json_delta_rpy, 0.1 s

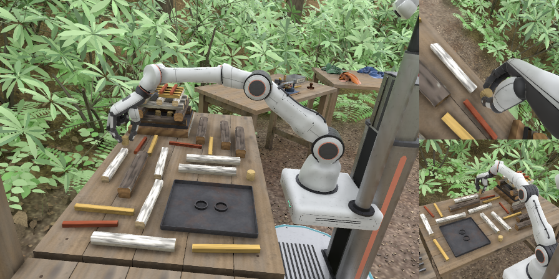R 876 -54 62, -1 1 -100, 95 31 0, 24, tips 21 44 176, 34 88 178, 9 89 178, -14 59 80, -31 59 73. Base. Camera 493 1058 600, 2 -91 -42, -100 -5 6

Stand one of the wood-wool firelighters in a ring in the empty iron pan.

{"arm": {"position": {"x": -13.6, "y": 13.0, "z": 7.7}, "rotation": {"roll": -0.3, "pitch": 0.0, "yaw": -2.9}, "grip": 0.06}}
